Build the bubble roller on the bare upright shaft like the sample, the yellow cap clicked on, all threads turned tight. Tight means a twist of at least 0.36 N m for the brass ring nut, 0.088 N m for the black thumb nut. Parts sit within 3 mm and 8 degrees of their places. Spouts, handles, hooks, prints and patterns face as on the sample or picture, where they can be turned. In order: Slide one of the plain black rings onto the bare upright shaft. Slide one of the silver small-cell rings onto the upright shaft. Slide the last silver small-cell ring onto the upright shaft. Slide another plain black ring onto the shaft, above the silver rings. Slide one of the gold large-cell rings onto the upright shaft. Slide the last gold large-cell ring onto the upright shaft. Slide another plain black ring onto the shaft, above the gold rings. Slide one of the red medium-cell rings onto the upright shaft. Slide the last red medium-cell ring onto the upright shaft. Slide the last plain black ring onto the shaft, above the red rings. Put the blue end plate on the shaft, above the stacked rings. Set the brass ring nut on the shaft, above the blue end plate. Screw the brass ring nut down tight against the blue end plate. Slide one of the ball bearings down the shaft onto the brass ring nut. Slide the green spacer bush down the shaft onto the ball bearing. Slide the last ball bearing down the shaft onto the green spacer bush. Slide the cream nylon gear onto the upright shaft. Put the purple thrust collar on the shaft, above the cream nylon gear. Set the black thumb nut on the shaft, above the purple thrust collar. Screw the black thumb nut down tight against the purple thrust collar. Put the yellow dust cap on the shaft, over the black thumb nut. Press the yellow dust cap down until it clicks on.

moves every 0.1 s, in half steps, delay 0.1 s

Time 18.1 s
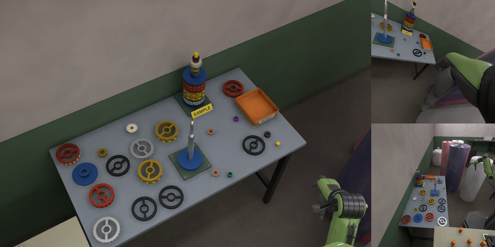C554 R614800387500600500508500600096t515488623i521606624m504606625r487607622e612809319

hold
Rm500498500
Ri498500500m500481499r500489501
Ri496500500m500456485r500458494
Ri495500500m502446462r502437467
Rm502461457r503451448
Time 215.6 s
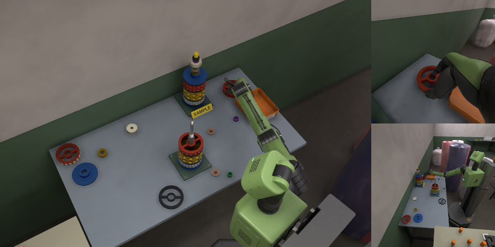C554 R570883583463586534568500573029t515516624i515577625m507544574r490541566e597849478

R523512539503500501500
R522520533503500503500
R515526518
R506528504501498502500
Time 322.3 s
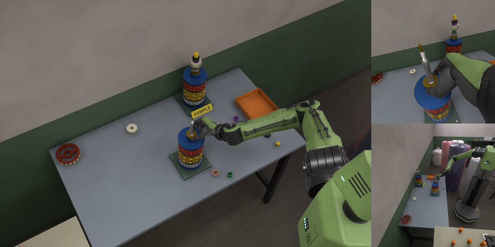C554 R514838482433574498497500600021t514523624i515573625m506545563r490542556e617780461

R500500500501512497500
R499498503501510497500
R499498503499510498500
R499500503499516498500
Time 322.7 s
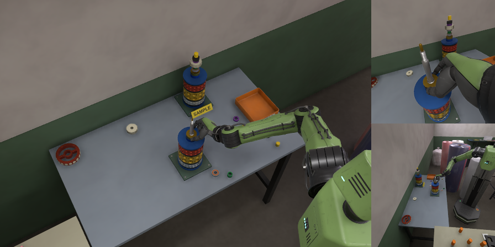C554 R514838482434575503505500600021t514523624i516573625m506545563r490542556e616784459

R499498503497524497500
R500498500496524495500
R501500502499516496500t508543481r499501500
R501500504499510498500
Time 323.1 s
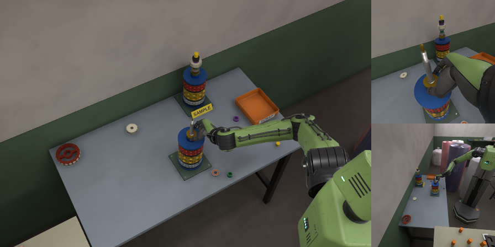C554 R514838481437577511519502598020t512524624i516574625m506545563r490542556e613791455

R501500504499510498500
R501500504499508498500t510541482i507453478
R502500506499508498500
R504500505499508498500
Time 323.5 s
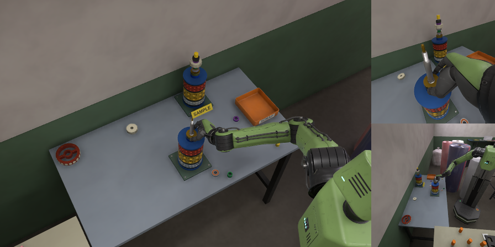C554 R514838481438578513523503597020t512524624i516574625m506545563r489543556e611794453

hold
Rt511542481
hold
R501500504
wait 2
Rt506523494i502474493
Rt500501500i500500501
Rt500499500i500502500
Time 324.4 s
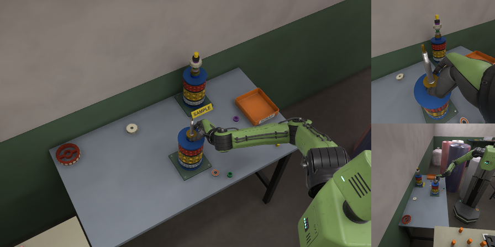C554 R514838482439578514525503597022t512523624i516574626m506545563r489543556e611794452

R501500504t500498500i500503500
Rt500498499i500504499
Rt501493500i500505500m500499503r500499502
Rt503494500i500502500m500500506r501498506
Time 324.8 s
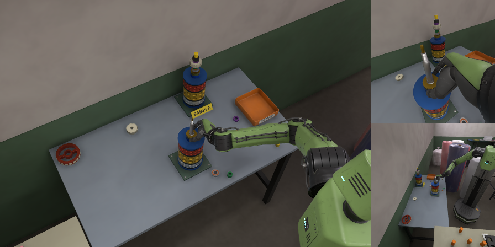C554 R514838482439578514526503596028t512518624i516578625m506545563r489543556e611794452

Rt503496501i500499500m500500506r501497507
R500498500503494501500t502500501m500500506r500499506
R500500500503486503500i499499500m500499505r500500504
R501500502504478505500t500502500m500499504
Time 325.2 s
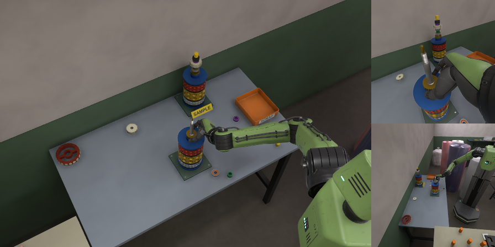C554 R514838482438578513523502597033t515514625i516578625m506544571r490540564e611794453

R503500503506472506500
R503500503504466507500
R501502502502464506500
R499502503501464502500
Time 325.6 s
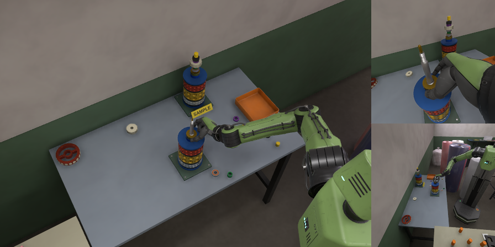C554 R514838483433574501501499600031t515515625i515578626m506543574r490541565e616784459

R499500504500464500500
R499498504499464498500
R499500504499464496500r500499501
R497500503499464496500
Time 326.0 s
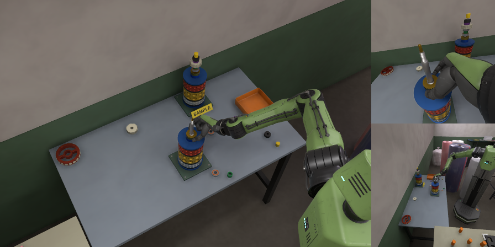C554 R514838483436575483474499596031t515515625i515578626m506543574r490541565e617770466

R497500503499464498500
R497498503500468500500
R499498503501474502500
R500500500501482502500
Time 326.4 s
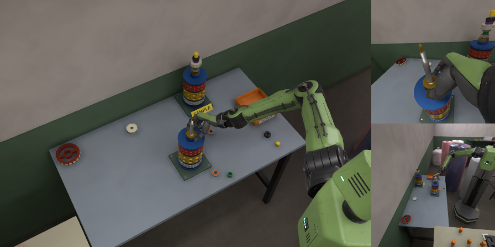C554 R514838483443575467450500587030t515515624i515578626m506543574r490540566e615762469

hold
hold
hold
Rt500505500i500494500
hold
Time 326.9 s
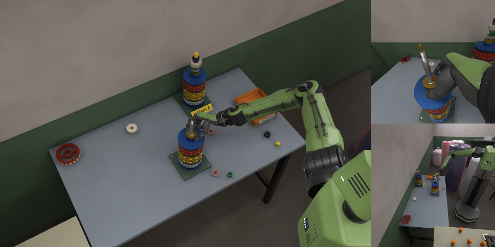C554 R514838483444575464446499584030t515515624i515578626m506543574r490540566e615763469

Rt500505500i500494500
Rt500501500i500498500
Rt501517497i502482496m500500499r500501498
Rt503534489i505466488m500500497r500500497
Rt505545481i508456479m500500497r500500497
Rm500500497r500500497
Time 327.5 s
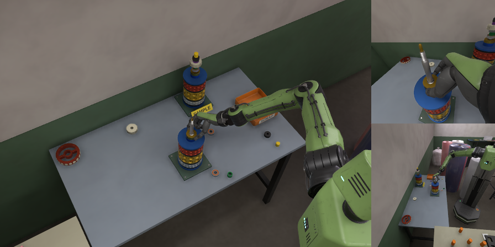C554 R514838483444575464446499584022t515521624i514572625m506543572r490540564e615763469

Rt505545481i508456479m500500497r500500497
R498500501500500500500t505544481m500500497r500500497
Ri508455479m500500497r500500497
hold
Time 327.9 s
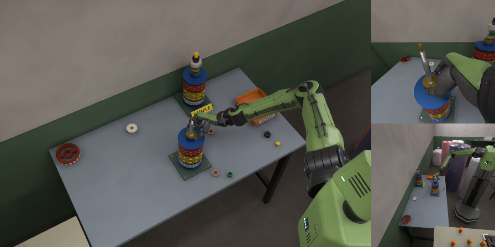C554 R514838483444575464446499584021t515522624i515573625m507543568r490540560e615763469

Rm500500497r500501497
R498500501500506500500
R497500499499514498500
R497500499501522497500m500501498r500501499
R499500498502526499500
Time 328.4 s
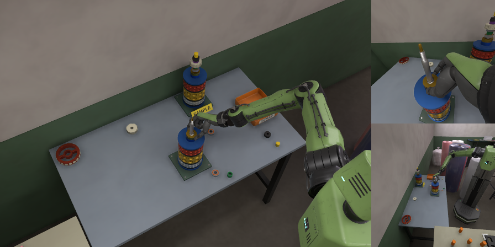C554 R514838483443575466450500586021t514522624i515573625m507543565r490541557e615762469

R501500497500530500500
R502500499501532502500t508543481m500501499r500501499
R502500499501532504500
R501500497501532504500
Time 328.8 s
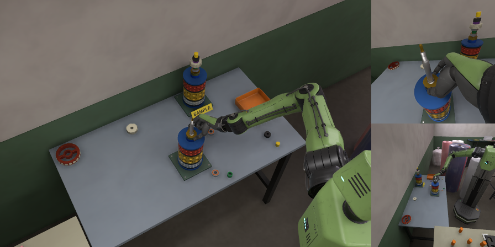C554 R514838482437575479468500595021t511523624i516573625m507544563r490542556e616766467

R499502498501528502500
R498502501503520501500t512541482i506454478
R498500501502514499500
R499500503502512499500
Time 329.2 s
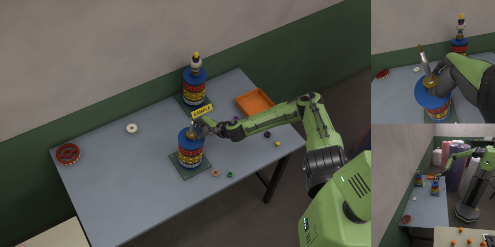C554 R514838482433574491486500599020t510524623i517574626m506545562r490543555e618774464

R497500503500512500500
R497500503500514500500t513541482i506453478
R499500503500514500500
R499500503499512498500
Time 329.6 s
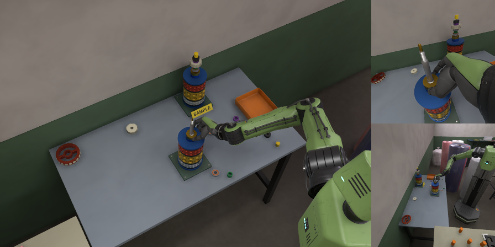C554 R514838482433574496494499600020t511524623i517574625m506545562r490543555e618778462

R499500503501512497500t514540482
R492498503500512500500
R490498501500512500500t510542481i508458481
R488498502500510500500
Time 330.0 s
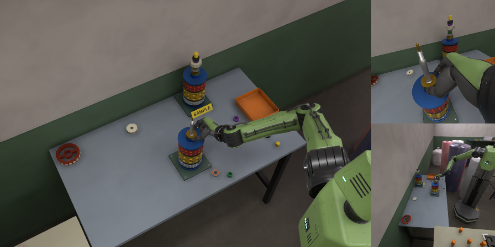C554 R516838482434575502502500600020t514523624i515571624m506545562r490543555e617783460

R487498500497514499500
R487498500497524497500
R487498500497524497500
R488498502497516497500
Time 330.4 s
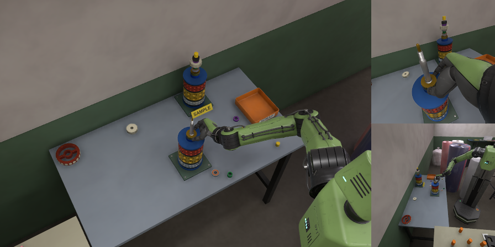C554 R516838482436576509514500599019t512524623i514571624m506545562r490543555e615789456

R489498504497510499500
R487498504498506501500t508540482i508457480
R481498506498506501500
R483496506498506501500
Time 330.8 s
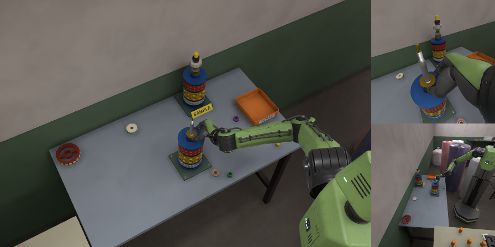C554 R516838481439578513523502597017t513525623i515569624m506545562r490543555e613793454

R483498506
R483498506500500500500
R485498507
hold
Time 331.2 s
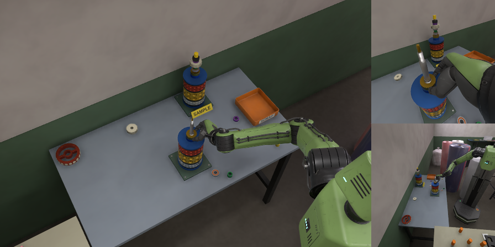C554 R516838481440579515527503596016t510527623i515569624m506545562r490543555e611794452

hold
R494504502500500500500
hold
hold
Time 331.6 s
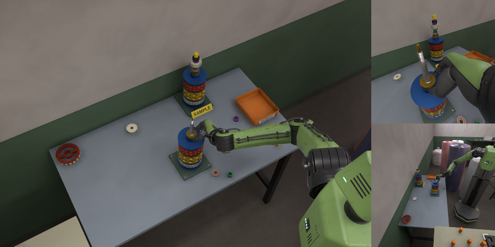C554 R517838481440579515528503596014t510528622i515568624m506545562r490543555e611794452

Rt510538482i508460480
Rt509534486i507463483
Rt504516495i503482495
Rt500499500i501500500
Rt500497500i500501500
Rt501496500i500502500
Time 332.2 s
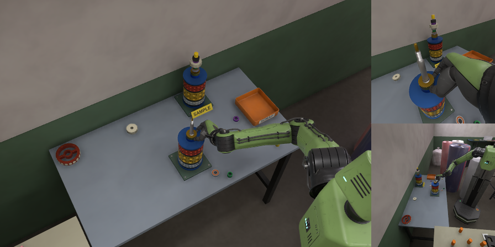C554 R517838481441579515528503596011t508530622i515567624m506545562r490543555e612794452

Rt503496500i501502499
Rt506488501i501508500m500499504r500499503
Rt508487502i501510500m500499506r500498506
Rt507489502i500510501m500500507r500498508
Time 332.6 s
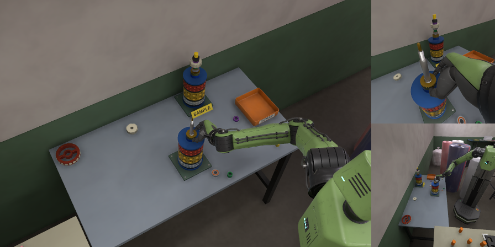C554 R516839481440579515527503596022t509523622i515574624m507545563r490543556e611795452

R502498499t503497502i500503501m500500506
R502498499t501501501i500497501m500500505r500500504
R497498503503492503500m500499504
R491496505504482505500r500500502
